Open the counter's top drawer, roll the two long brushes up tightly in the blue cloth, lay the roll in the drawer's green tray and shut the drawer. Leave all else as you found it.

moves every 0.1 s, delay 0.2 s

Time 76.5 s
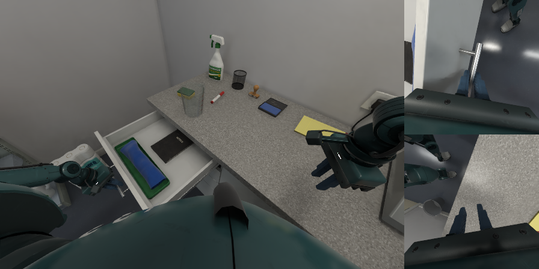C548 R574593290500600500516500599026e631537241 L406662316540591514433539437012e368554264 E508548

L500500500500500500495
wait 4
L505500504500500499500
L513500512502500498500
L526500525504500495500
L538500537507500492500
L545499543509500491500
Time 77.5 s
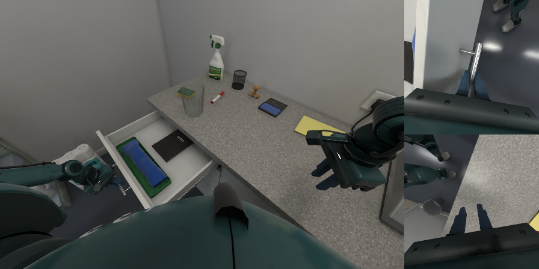C548 R574593290500600500516500599026e631538241 L410662320542589515434542437012e369556266 E508548

L545499544509500491500
L544499543509500491500
L542499541509500491500
L542499541510500490500
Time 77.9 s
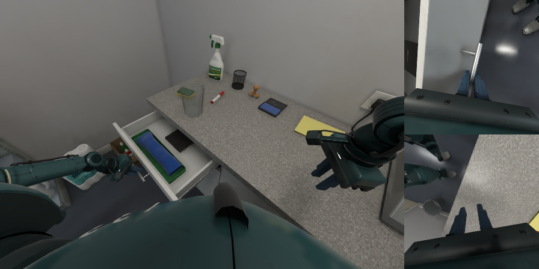C548 R574593290500600500516500599026e631538241 L426662336552582524440555442011e374565270 E508548

L542499541509500491500
L541499541509500491500
L541499541509500491500
L540499540509500491500
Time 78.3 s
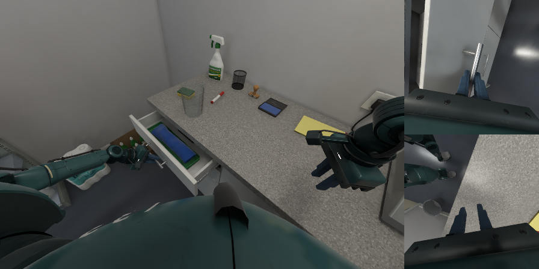C548 R574593290500600500516500599026e631538241 L444662353562571533448569450012e384577277 E508548

L539499540509500492500
L534499535507499494500
L528500529
L521500522501500499500
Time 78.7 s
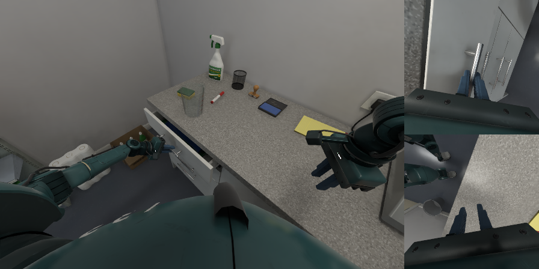C548 R574593290500600500516500599026e631538241 L462661369570559541457580459011e400589285 E508548

L517500519
L512500513
L505500507
hold
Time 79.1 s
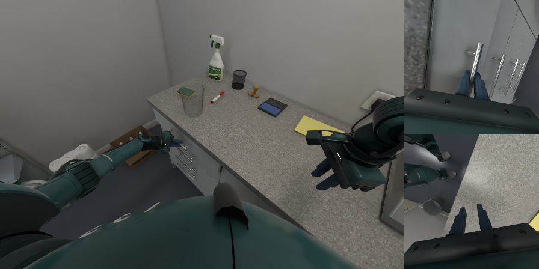C548 R574593290500600500516500599026e631537241 L471661378571557542458581460012e414591293 E508548

hold
L499500501
L500500502
L501500504
L503500505
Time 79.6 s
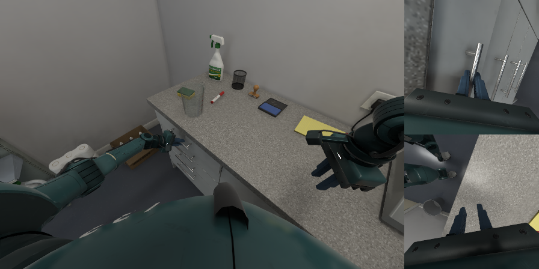C548 R574593290500600500516500599026e631537241 L472661379571557542458582460011e417591294 E508548

L503500505
L502500504
L502500504
L502500504
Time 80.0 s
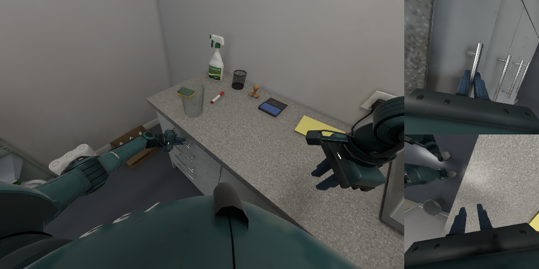C548 R574593290500600500516500599026e631537241 L474661381571557542458582460011e420591295 E508548

L502500504
L501500503
L502500504
L500501500500500500500
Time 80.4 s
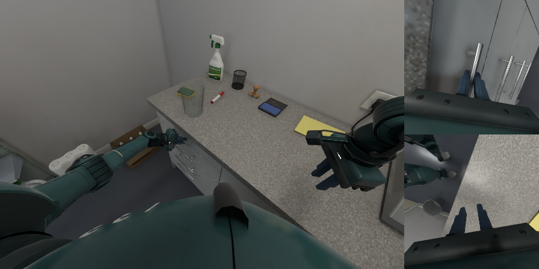C548 R574593290500600500516500599026e631538241 L475661382571557541458582460011e422591297 E508548

L499500501
hold
hold
L500501501
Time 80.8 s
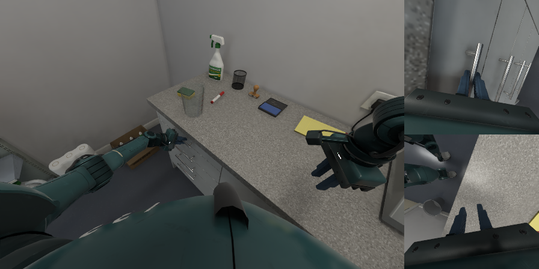C548 R574593290500600500516500599026e631537241 L475661382571557542458582460011e422591297 E508548

hold
L500500500
hold
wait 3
L500500500500500500518
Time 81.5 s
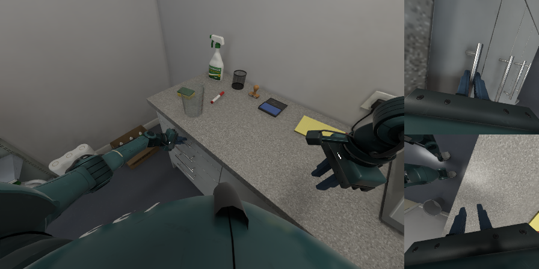C548 R574593290500600500516500599026e631537241 L475661382571557542458582460011e422591296 E508548

hold
hold
L500501500
hold
hold
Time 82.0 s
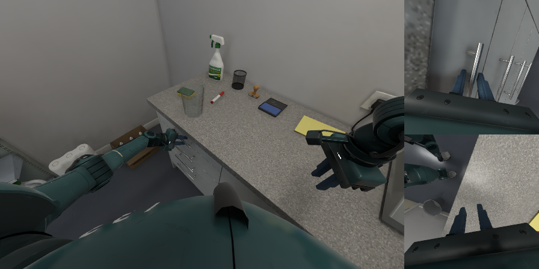C548 R574593290500600500516500599026e631537241 L475661382571557542458582460029e422591297 E508548

L497498498
L490492495501499500500
L481486490501499500540
L473478484500500500500
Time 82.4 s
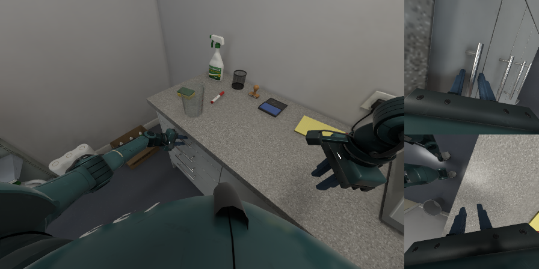C548 R574593290500600500516500599026e631537241 L475660382571557542458582460029e421591296 E508548

L468473480
L467471479
L471474481
L478480486
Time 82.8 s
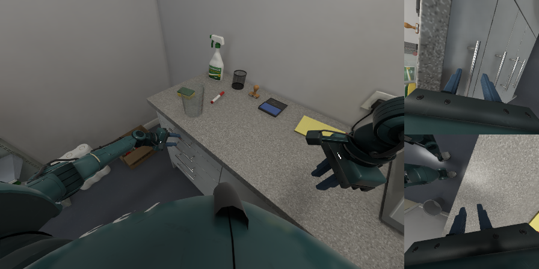C548 R574593290500600500516500599026e631537241 L464652376570557543458582460049e403587289 E508548

L486487491
L494494496
hold
L501500500
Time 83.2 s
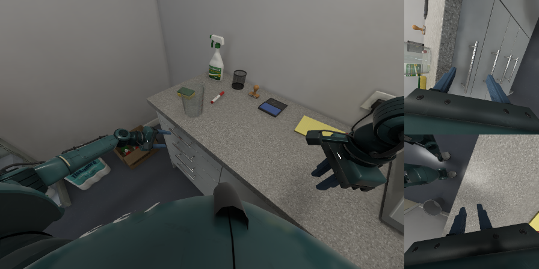C548 R574593290500600500516500599026e631537241 L454643369571557542459582460069e390581282 E508548

hold
L500500500
hold
hold
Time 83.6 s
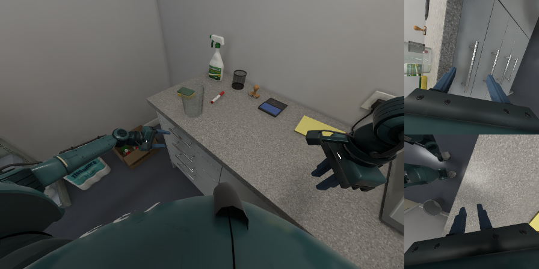C548 R574593290500600500516500599026e631537241 L454643369571557542459582460069e390581282 E508548

hold
hold
hold
hold
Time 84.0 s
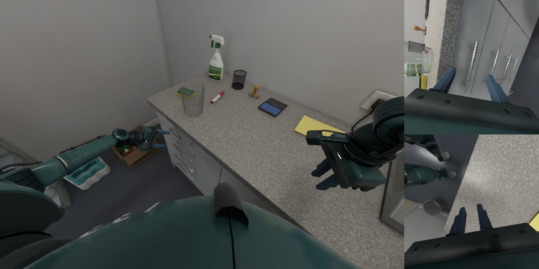C548 R574593290500600500516500599026e631537241 L454643369571556542459582460069e390581282 E508548

done
